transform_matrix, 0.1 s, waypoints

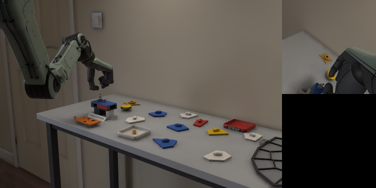R 657 313 112, 6 0 -100, 100 1 6, 8, tips 22 37 128, 23 76 131, 8 52 90, -13 49 80. Camera -401 -961 499, 70 68 -24, 69 -72 -1
matrix: -0.014 0.998 0.063 0.657 1.000 0.014 -0.001 0.313 -0.002 0.063 -0.998 0.112; gripper: 0.008; thumb: 0.022 0.037 0.128; index: 0.023 0.076 0.131; middle: 0.008 0.052 0.090; ring: -0.013 0.049 0.080

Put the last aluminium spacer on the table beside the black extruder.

matrix: -0.006 0.998 0.068 0.658 1.000 0.006 0.003 0.313 0.002 0.068 -0.998 0.073; thumb: 0.022 0.037 0.129; middle: 0.008 0.053 0.090; ring: -0.013 0.049 0.079
